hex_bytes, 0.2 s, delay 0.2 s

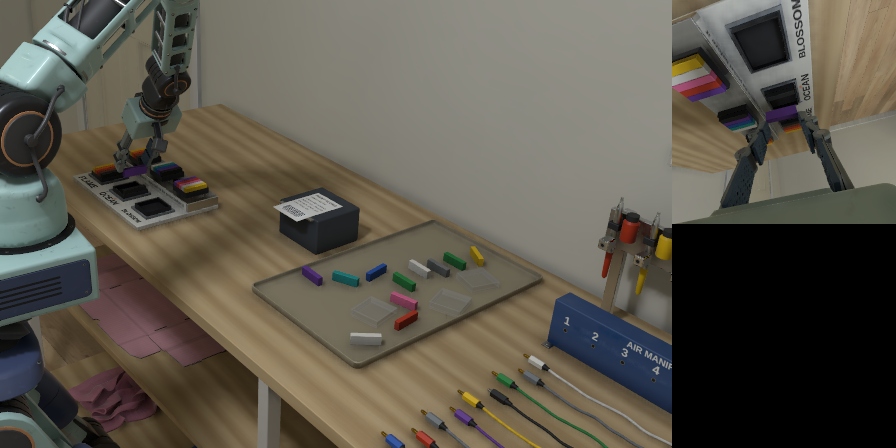R -384 678 1596, -37 81 46, -78 0 -62, 49. Base. Camera 1533, 3 45 89, 100 -6 0

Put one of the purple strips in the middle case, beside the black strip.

80C80381E7E78077F1AD8800800800
